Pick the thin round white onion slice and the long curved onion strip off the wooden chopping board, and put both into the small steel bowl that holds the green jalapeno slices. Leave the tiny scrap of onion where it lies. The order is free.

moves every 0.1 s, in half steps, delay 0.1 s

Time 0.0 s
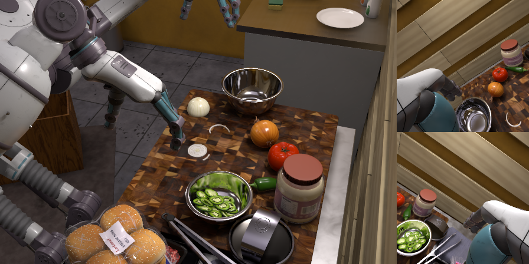C540 R473635413500600500594500466119t521486652i530630654m506630655e375640356 L506641545500600501406499533119t521514652i530370654m506370654e463649648

hold
Ri499500500m500498500
Ri497500500m500476498
Ri494500500m501446482
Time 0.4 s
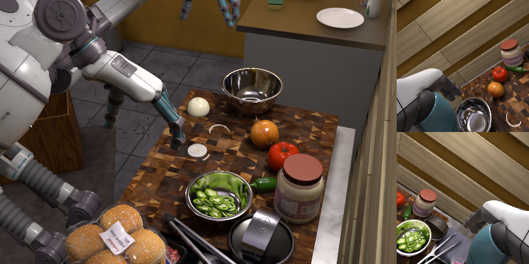C540 R473635413500600500594500466119t521486652i530630654m506630654e375640356 L506641545500600501406499533119t521514652i530370654m506370654e463649648

Ri493500499m502434454
Rm502453449
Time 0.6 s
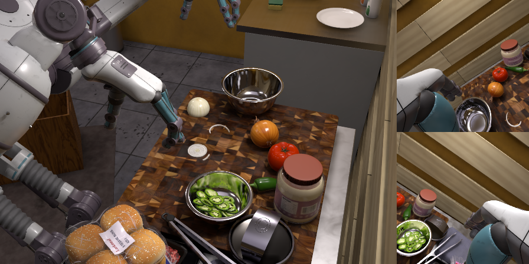C540 R473635413500600500594500466109t521486652i527630653m506601650e375640356 L506641545500600501406499533119t521514652i530370654m506370654e463649648

Rm502480464
hold
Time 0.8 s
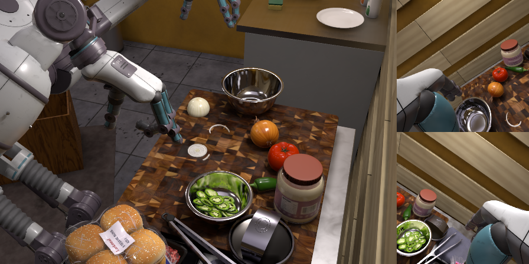C540 R473635413500600500594500466086t521486652i522626654m507559612e375640356 L506641545500600501406499533119t521514652i530370654m506370654e463649648

Rm500498492
Ri499499500m500500494
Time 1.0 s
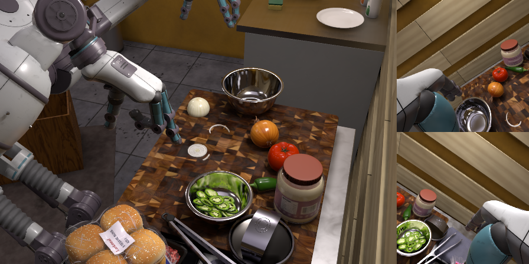C540 R473635413501600500594500466084t521486652i522626654m508554599e375640356 L506641545500600501406499533119t521514652i530370654m506370654e463649648

R503506507500498500500t500503501i499496500
R505516518500496500500t500507501i500493500
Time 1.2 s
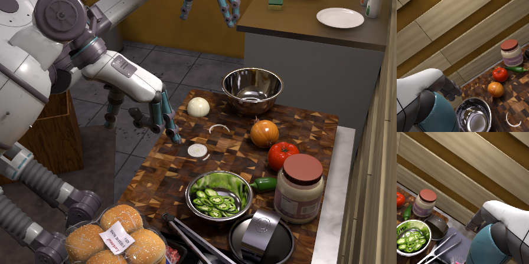C540 R473635413500600500594500466083t521486652i522624654m508554594e375640356 L506641545500600501406499533119t521514652i530370654m506370654e463649648

R510530534500494500500t500510501i500494499
R516544550500492500500t500511501i500493499
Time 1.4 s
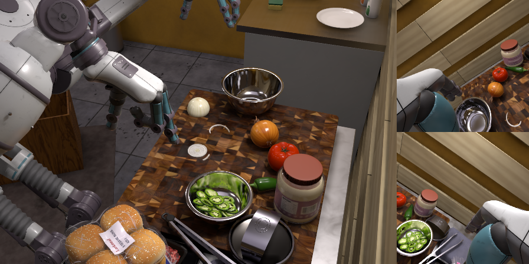C540 R473636414501600500594500467077t522490653i521619656m508554593e375640356 L506641545500600501406499533119t521514652i530370654m506370654e463649648

R521556564500490500500t500510500i500493499
R523566575500488500500t500510500i500491500e536510508
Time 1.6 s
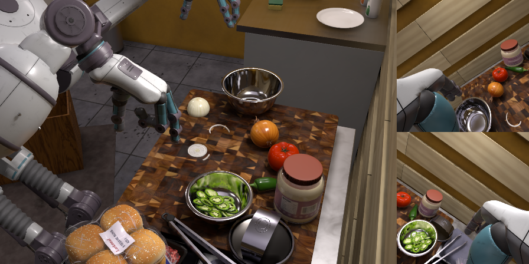C540 R474639418501600500595499469069t522495653i521615655m508554593e378641356 L506641545500600501406499533119t521514652i530370654m506370654e463649648

R524570581500488500500t500511500i500490496e541508512
R525572583502488501500t500509498e547510513
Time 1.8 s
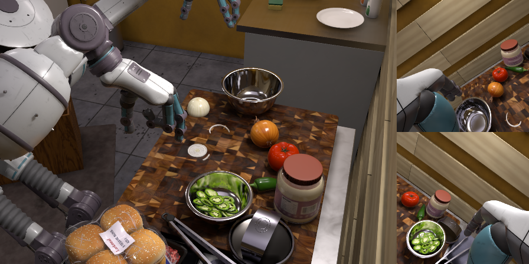C540 R477647427500600499596499474058t522503653i521609655m508554593e381643357 L506641545500600501406499533119t521514652i530370654m506370654e463649648

R525572583502490501500t500510493i500495494
R525572583501490498500t501506496i500496498
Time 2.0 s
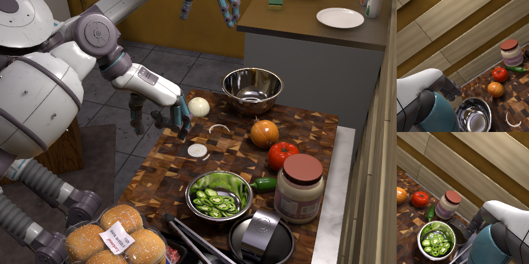C540 R480655436500600499598500478048t522510653i521602652m508554593e387643359 L506641545500600501406499533119t521514652i530370654m506370654e463649648

R526572582501488498500t500508502i502489495m500500497
R526572582502488501500t500498502i501500497m500500501e557514523
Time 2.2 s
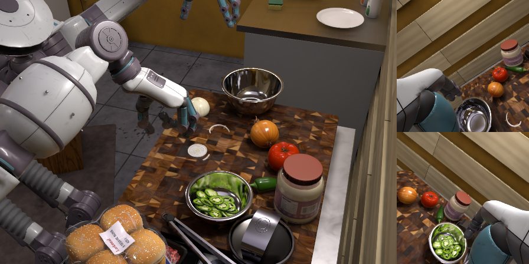C540 R482663445500600499598500481041t522516649i522599649m508554593e393645361 L506641545500600501406499533119t521514652i530370654m506370654e463649648

R524572581502490501500t500500495i500503498m500500501
R524570581501490498500t500503499i500499500m500500501
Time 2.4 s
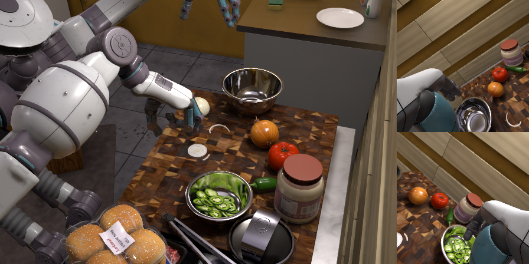C540 R484668451500600499599500485036t522518651i523593647m508554591e399646364 L506641545500600501406499533119t521514652i530370654m506370654e463649648

R524572581501488498500t500513499i501489498m500499496
R524574581501488498500t500499497i500502500m500500501
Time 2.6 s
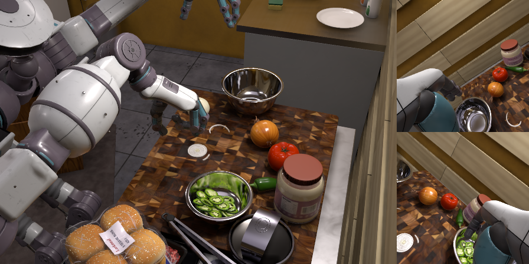C540 R487676460499600500599501488039t522517648i522598646m508554593e406648367 L506641545500600501406499533119t521514652i530370654m506370654e463649648

R524578578501490498500t499496495m500500501e562528537
R521582574501490498500t500493496e556528535
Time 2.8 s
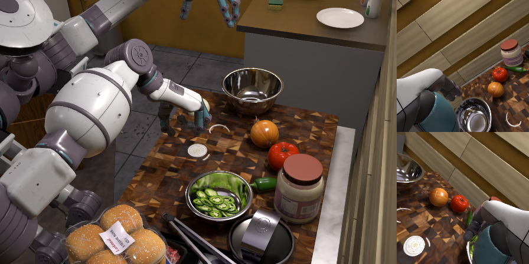C540 R490686471500600499600500494028t522524648i523591645m508554591e413651371 L506641545500600501406499533119t521514652i530370654m506370654e463649648

R519586567500488500500
R519590560502488501500
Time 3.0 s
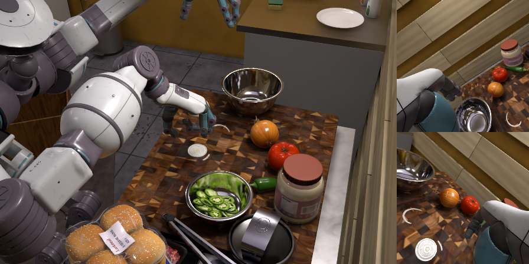C540 R492692477500600500600500496037t522519645i523598646m508554593e419654375 L506641545500600501406499533119t521514652i530370654m506370654e463649648

R517584549503490500500
R511572537501490498500
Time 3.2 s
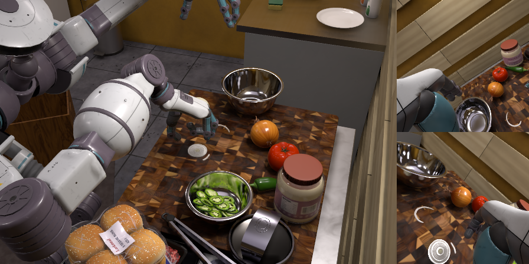C540 R495704485499600499600501502039t522517645i522599646m508554593e425659378 L506641546500600501406499533119t521514652i530370654m506370654e463649648

R506550526501492498500
R504532515
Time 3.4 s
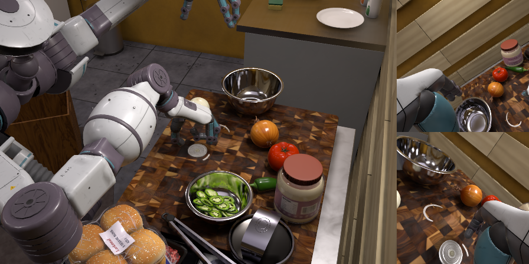C540 R496712490499600500600501505039t522517644i522599646m508554593e428663380 L506641545500600501406499533119t521514652i530370654m506370654e463649648

R503518507
hold
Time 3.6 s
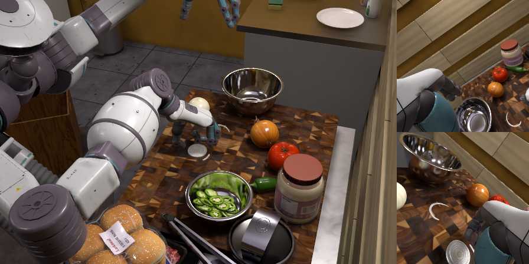C540 R497715491499600500600501507039t523517644i522599646m508554593e429666381 L506641545500600501406499533119t521514652i530370654m506370654e463649648

hold
hold
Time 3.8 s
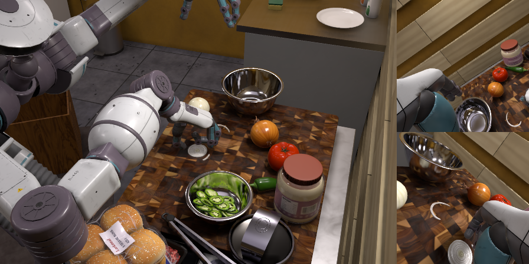C540 R497716492500600500600500507039t522517644i522599646m508554593e430666382 L506641545500600501406499533119t521514652i530370654m506370654e463649648

R500500500
R501502498
R503506495
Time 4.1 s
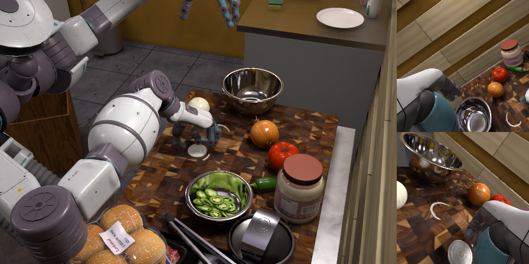C540 R497716492500600500600500507039t522517644i522599646m508554593e430666381 L506641545500600501406499533119t521514652i530370654m506370654e463649648

R506506495
R506506495
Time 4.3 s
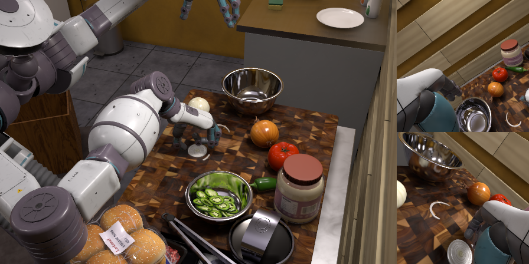C540 R497717491500600500600500507039t522517644i522599646m508554593e429667381 L506641545500600501406499533119t521514652i530370654m506370654e463649648

R506506495
R505506493
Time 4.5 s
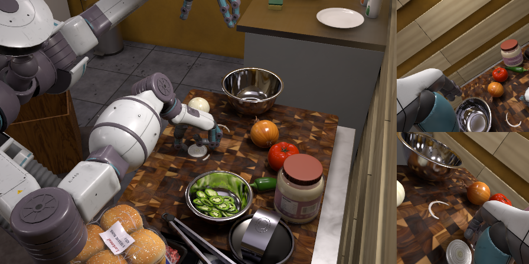C540 R498718491500600500600500507039t522517644i522599646m508554593e429667381 L506641545500600501406499533119t521514652i530370654m506370654e463649648

R505506493
R503506495
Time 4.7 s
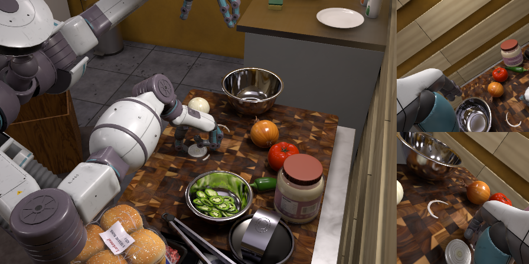C540 R498718490500600500600500507039t522517644i522599646m508554593e429668381 L506641545500600501406499533119t521514652i530370654m506370654e463649648

R500500500
R500500500i499501500
hold
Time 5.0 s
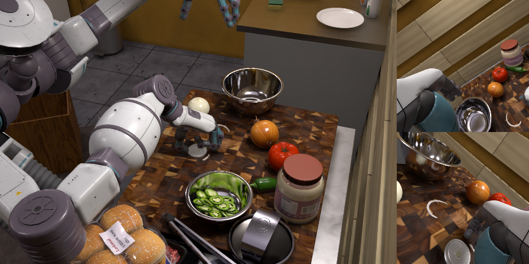C540 R499718490500600500600500507039t523517644i523598646m508554593e429668380 L506641545500600501406500533119t521514652i530370654m506370654e463649648

hold
hold
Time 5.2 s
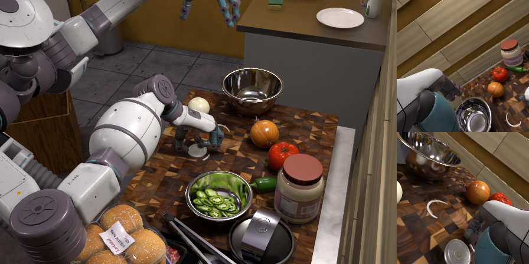C540 R499718490500600500600500507039t522517644i522599646m508554593e429668380 L506641545500600501406499533119t521514652i530370654m506370654e463649648

hold
R502508501t500502497i500498497
R502516504t501505492i502495492
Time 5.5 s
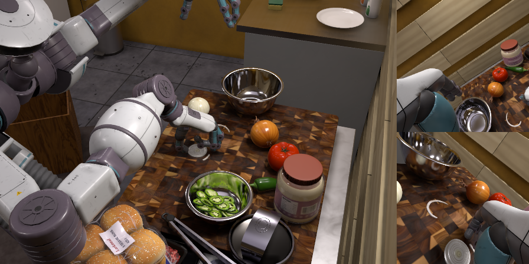C540 R499718490500600500600500507039t522517644i522599646m508554593e429668380 L506641545500600501406499533119t521514652i530370654m506370654e463649648

R500520503t502505492i502495492
R502518501t502504492i502496493
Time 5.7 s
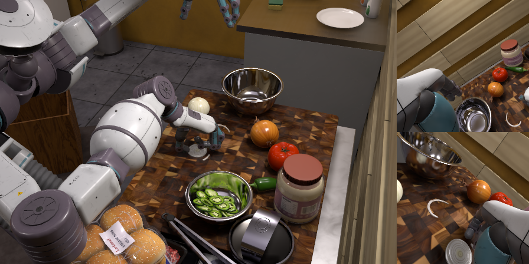C540 R499720490500600500600500507033t523521639i523595640m508554593e429669381 L506641545500600501406500533119t521514652i530370654m506370654e463649648

R500510500t501504496i501496497
Rt500504498i501495499
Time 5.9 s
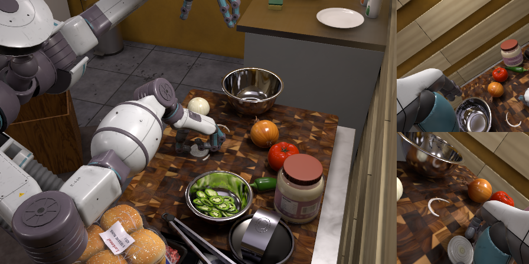C540 R499721490500600500600500507030t524523634i525593636m508554593e429670381 L506641545500600501406499533119t521514652i530370654m506370654e463649648

Ri500499500
Rt499500502i500498499
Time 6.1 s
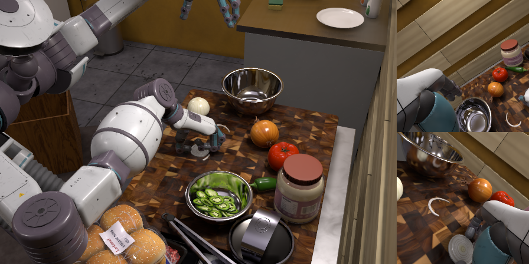C540 R499721490500600500600500507029t524524634i525592635m508554593e429670381 L506641545500600501406499533119t521514652i530370654m506370654e463649648

Rt500501502i500496499m500500496
hold
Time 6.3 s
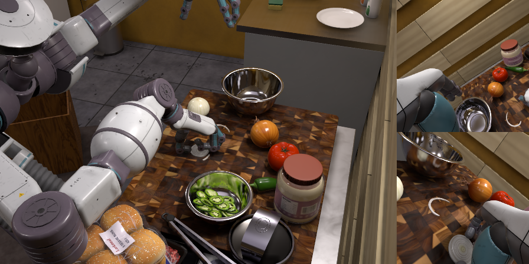C540 R499721490500600500600500507028t524524634i525592635m508554593e429670381 L506641545500600501406499533119t521514652i530370654m506370654e463649648

Rt501502499m500500496
R500496500t501503499m500500496
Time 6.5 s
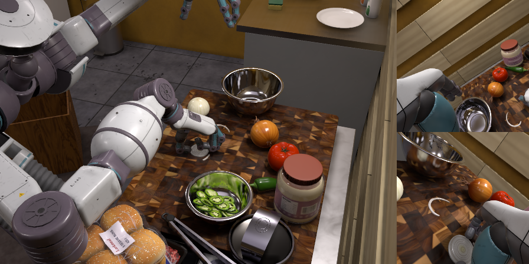C540 R499721490500600500600500507028t524524635i525591635m508554589e429670381 L506641545500600501406499533119t521514652i530370654m506370654e463649648

R501486498i501496499m500500496
R501464496t500503499m500500496
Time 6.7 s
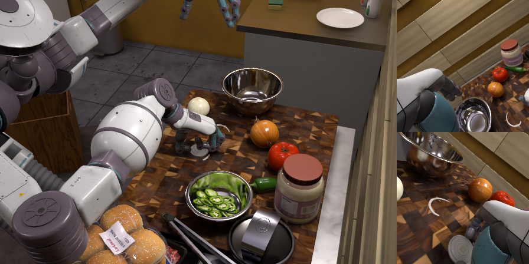C540 R499721490500600500600500507028t524524635i525591635m508554586e429670381 L506641545500600501406499533119t521514652i530370654m506370654e463649648

R501444491500502500500m500500496
R507426480500504500500
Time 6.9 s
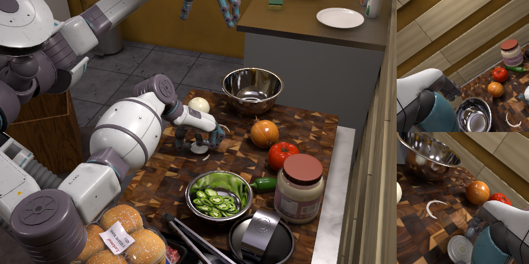C540 R499716490500600500600500507028t524524635i525590635m508554584e429668381 L506641545500600501406499533119t521514652i530370654m506370654e463649648

R510420465500504500500t500503498i500497499m500501497
R514432442500504500500
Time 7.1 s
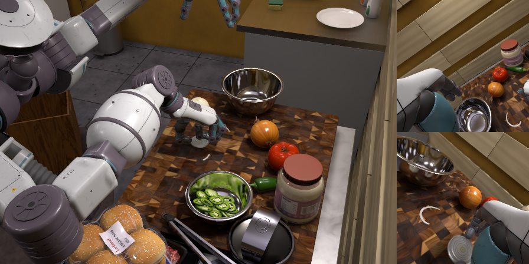C540 R499710488500600500600500505028t524524635i525590635m508554582e428664380 L506641545500600501406499533119t521514652i530370654m506370654e463649648

R519454421500504500500t500505498i500495499
R522476406500504500500e445492456
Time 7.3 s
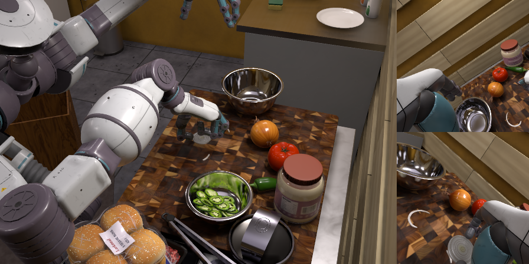C540 R501701480500600500600500504028t524525634i525591635m508555581e424661377 L506641546500600500406499533119t521514652i530370654m506370654e463649648

R523492401500504500500e447502460
R525498402500504500500e449510462
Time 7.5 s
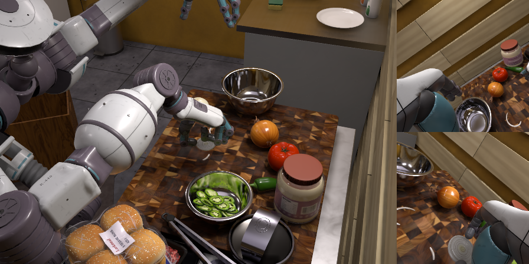C540 R504699470500600500600500502028t524525634i525591636m508555580e419660373 L506641545500600501406499533119t521514652i530370654m506370654e463649648

R525500402500504500500
R525502402498504499500
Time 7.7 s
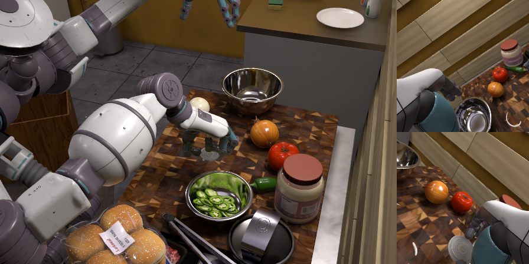C540 R506699460500600500600500501027t524525634i525590636m508555580e413661368 L506641545500600500406500533119t521514652i530370654m506370654e463649648

R522506403498504499500
R520510416500504500500
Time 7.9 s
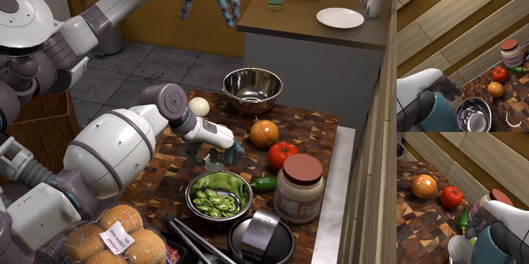C540 R509699450500600500600500500027t524525634i525590636m508555580e408663365 L506641545500600500406500533119t521514652i530370654m506370654e463649648

R517514431500504500500
R512514452
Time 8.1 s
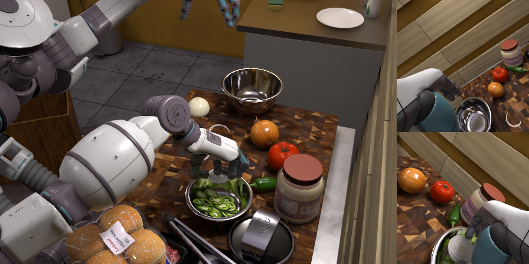C540 R511700443500600500600500499027t524525634i525590636m508555580e404665362 L506641545500600501406500533119t521514652i530370654m506370654e463649648

R506514470500502500500
R503508485
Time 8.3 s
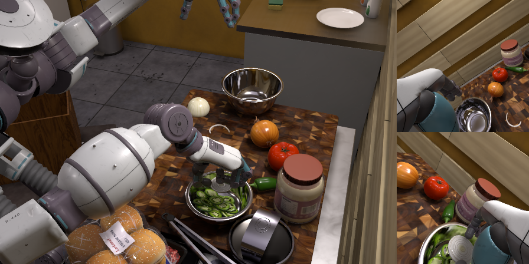C540 R512702436500600500600500498027t524525634i525590636m508555580e402667361 L506641545500600501406499533119t521514652i530370654m506370654e463649648

hold
hold
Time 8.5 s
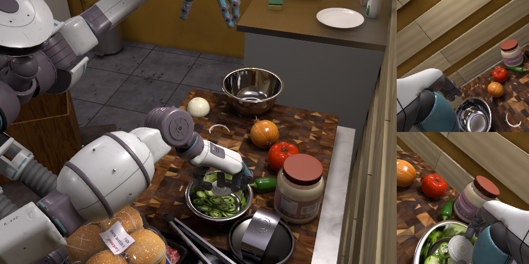C540 R512703435500600500600500497027t524525634i525590636m508555580e401667360 L506641545500600501406499533119t521514652i530370654m506370654e463649648

hold
hold
R500516500
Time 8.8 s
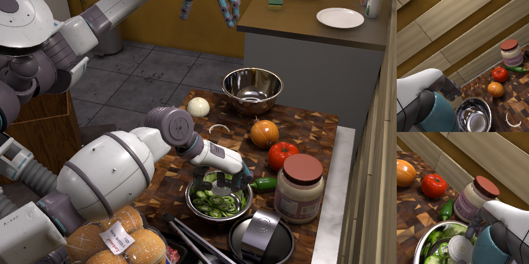C540 R512703435500600500600500497027t524525634i525590636m508555580e401667360 L506641545500600501406499533119t521514652i530370654m506370654e463649648

R500530500e498506499
R498534499
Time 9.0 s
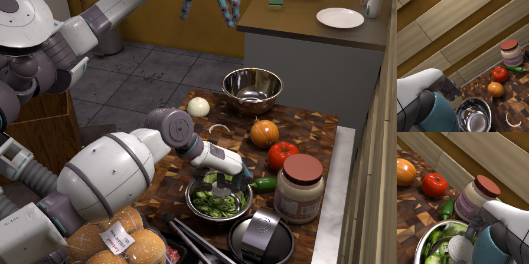C540 R512705435500600500600500497027t524525634i525590636m508555580e401668360 L506641545500600501406499533119t521514652i530370654m506370654e463649648

R500526500
R499518502
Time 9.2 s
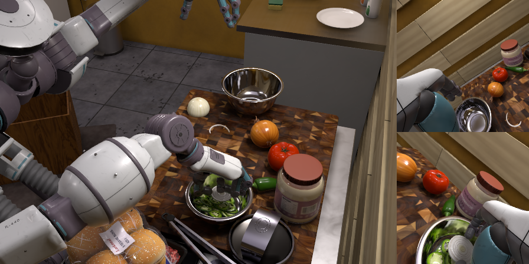C540 R512708435500600500600500497027t524525634i525590636m508555580e400668360 L506641545500600501406499533119t521514652i530370654m506370654e463649648

hold
hold
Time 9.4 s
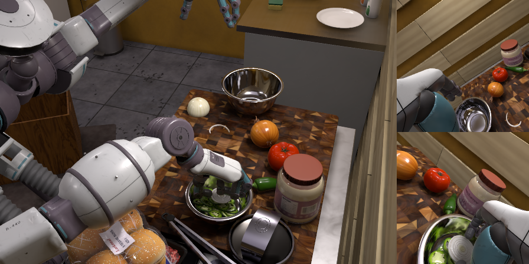C540 R512710435500600500600500497027t524525634i525590636m508555580e400670360 L506641545500600501406499533119t521514652i530370654m506370654e463649648

hold
R500498500t500502499i501497499
R501496498t499500500i500499500
R501490498t500499500i500501500
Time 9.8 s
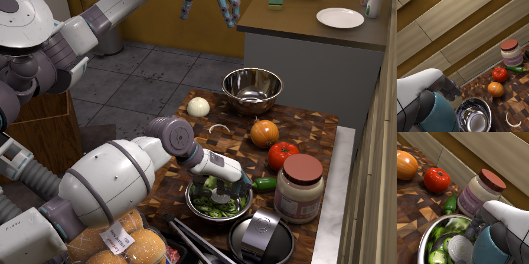C540 R512710435500600500600500497027t524525634i525590636m508555580e400670360 L506641545500600501406499533119t521514652i530370654m506370654e463649648

R500486500
Rt500498500i499502500
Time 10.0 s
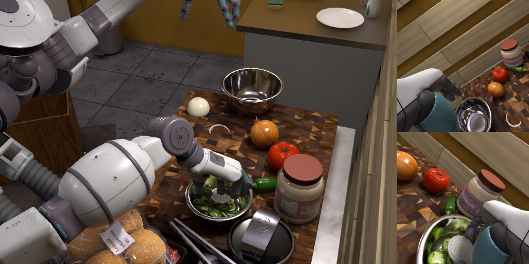C540 R512709435500600500600500497028t524525634i525591636m508555580e400669360 L506641545500600501406499533119t521514652i530370654m506370654e463649648

Rt499496503i499504504m500499505
R500500500t499497503m500500507
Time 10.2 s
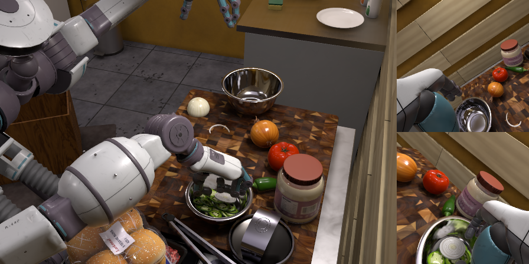C540 R512708435500600500600500497029t524524634i524592636m508555580e400669360 L506641545500600501406499533119t521514652i530370654m506370654e463649648

Rm500500508
R500496500t501503497i501498497m500500508
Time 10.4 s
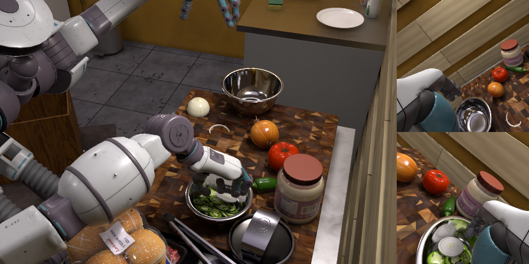C540 R512708435500600500600500497033t524521636i524595639m508554585e400669360 L506641545500600501406499533119t521514652i530370654m506370654e463649648

R500484500t501507497i501494496
R499470504t500510497i501492496
